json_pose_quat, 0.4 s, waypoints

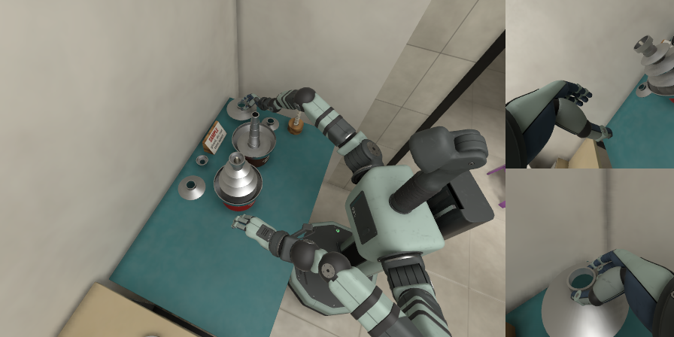R 459 -739 91, 82 -4 -56, -5 -100 -1, 30, tips 12 10 104, 13 67 106, 6 37 54, -8 35 48. L 503 22 382, 36 -25 -90, -68 59 -44, 65, tips 13 0 105, 17 -78 105, 3 -78 105, -11 -79 102. Base. Camera 534 260 1135, -7 -50 -86, -99 10 2
{"right": {"position": [0.459, -0.739, 0.091], "rotation": [0.007, 0.884, -0.027, 0.466], "gripper": 0.030, "thumb": [0.012, 0.010, 0.104], "index": [0.013, 0.067, 0.106], "middle": [0.006, 0.037, 0.054], "ring": [-0.008, 0.035, 0.048]}, "left": {"position": [0.503, 0.022, 0.382], "rotation": [0.115, -0.409, 0.884, -0.193], "gripper": 0.065, "thumb": [0.013, 0.000, 0.105], "index": [0.017, -0.078, 0.105], "middle": [0.003, -0.078, 0.105], "ring": [-0.011, -0.079, 0.102]}, "base": [0.000, 0.000, 0.000]}

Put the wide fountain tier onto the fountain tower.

{"right": {"position": [0.438, -0.698, 0.178], "rotation": [-0.013, 0.882, 0.008, 0.470], "gripper": 0.015, "thumb": [0.014, 0.025, 0.102], "index": [0.015, 0.052, 0.103], "middle": [0.006, 0.038, 0.053], "ring": [-0.008, 0.036, 0.047]}, "left": {"position": [0.503, 0.023, 0.382], "rotation": [0.115, -0.409, 0.884, -0.194], "thumb": [0.013, -0.001, 0.105], "middle": [0.003, -0.078, 0.106], "ring": [-0.011, -0.078, 0.102]}}
